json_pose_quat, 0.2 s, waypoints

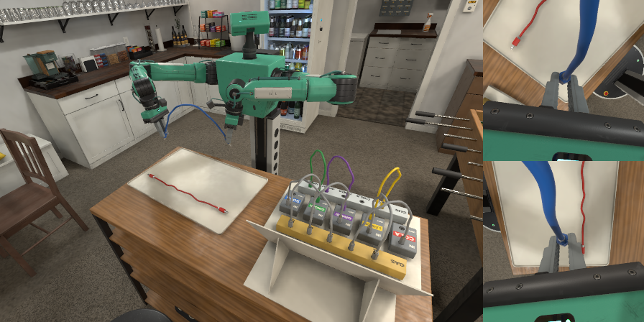R 613 -125 266, -3 21 -98, 99 11 0, 14. L 527 170 270, 11 -19 -98, -88 -48 -1, 14. Base. Camera 1236 709 775, -68 -46 -57, -53 85 -5
{"right": {"position": [0.613, -0.125, 0.266], "rotation": [0.080, -0.665, -0.739, -0.069], "gripper": 0.014}, "left": {"position": [0.527, 0.170, 0.270], "rotation": [0.053, 0.855, -0.507, 0.097], "gripper": 0.014}, "base": [0.000, 0.000, 0.000]}

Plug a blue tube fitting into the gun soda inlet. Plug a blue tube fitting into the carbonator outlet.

{"right": {"position": [0.610, -0.105, 0.289], "rotation": [0.135, -0.652, -0.737, -0.115], "gripper": 0.000}, "left": {"position": [0.522, 0.158, 0.292], "rotation": [0.085, 0.860, -0.476, 0.162], "gripper": 0.000}}
